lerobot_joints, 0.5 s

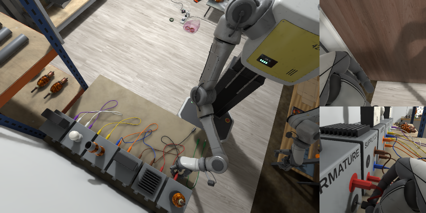R joints 28 -1 -42 62 -35 -96 147, 663 -124 832, 56 -12 -82, -2 -99 13, 0, tips 18 39 123, 19 61 124, 7 48 68, -11 46 60. L joints -28 45 -33 133 -19 -67 91, 328 331 848, 12 -17 -98, -82 -57 0, 13, tips 16 -30 122, 18 -71 124, 7 -47 80, -11 -43 71. Torso joints 840. Base. Camera 739 -255 1720, -38 -13 -92, -48 87 8
{"right_j1.pos": 28.0, "right_j2.pos": -1.2, "right_j3.pos": -42.1, "right_j4.pos": 62.2, "right_j5.pos": -34.7, "right_j6.pos": -96.1, "right_j7.pos": 146.9, "right_grip.pos": 0, "right_thumb_x.pos": 17.7, "right_thumb_y.pos": 39.4, "right_thumb_z.pos": 123.0, "right_index_x.pos": 19.0, "right_index_y.pos": 60.7, "right_index_z.pos": 124.2, "right_middle_x.pos": 7.1, "right_middle_y.pos": 48.3, "right_middle_z.pos": 67.8, "right_ring_x.pos": -11.2, "right_ring_y.pos": 46.3, "right_ring_z.pos": 60.4, "left_j1.pos": -28.3, "left_j2.pos": 45.4, "left_j3.pos": -33.1, "left_j4.pos": 133.4, "left_j5.pos": -18.7, "left_j6.pos": -67.2, "left_j7.pos": 91.2, "left_grip.pos": 13, "left_thumb_x.pos": 16.3, "left_thumb_y.pos": -29.9, "left_thumb_z.pos": 122.1, "left_index_x.pos": 17.7, "left_index_y.pos": -71.5, "left_index_z.pos": 123.7, "left_middle_x.pos": 7.0, "left_middle_y.pos": -46.6, "left_middle_z.pos": 80.0, "left_ring_x.pos": -10.9, "left_ring_y.pos": -43.3, "left_ring_z.pos": 71.3, "t1.pos": 840.3, "forward.pos": 0.0, "left.pos": 0.0, "turn_left.pos": 0.0}

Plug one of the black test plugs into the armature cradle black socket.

{"right_j1.pos": 28.6, "right_j2.pos": -1.3, "right_j3.pos": -41.9, "right_j4.pos": 61.3, "right_j5.pos": -34.4, "right_j6.pos": -95.6, "right_j7.pos": 147.0, "right_grip.pos": 0, "right_thumb_x.pos": 19.7, "right_thumb_y.pos": 56.3, "right_thumb_z.pos": 115.6, "right_index_x.pos": 22.0, "right_index_y.pos": 45.6, "right_index_z.pos": 115.6, "right_middle_x.pos": 7.1, "right_middle_y.pos": 48.9, "right_middle_z.pos": 67.4, "right_ring_x.pos": -11.2, "right_ring_y.pos": 46.3, "right_ring_z.pos": 60.5, "left_j1.pos": -28.2, "left_j2.pos": 45.4, "left_j3.pos": -33.1, "left_j4.pos": 133.4, "left_j5.pos": -18.6, "left_j6.pos": -67.3, "left_j7.pos": 91.2, "left_grip.pos": 13, "left_thumb_x.pos": 16.5, "left_thumb_y.pos": -29.9, "left_thumb_z.pos": 122.1, "left_index_x.pos": 17.2, "left_index_y.pos": -71.9, "left_index_z.pos": 123.6, "left_middle_x.pos": 7.0, "left_middle_y.pos": -46.8, "left_middle_z.pos": 79.9, "left_ring_x.pos": -10.9, "left_ring_y.pos": -43.2, "left_ring_z.pos": 71.2, "t1.pos": 840.3, "forward.pos": 0.0, "left.pos": -0.1, "turn_left.pos": 0.0}
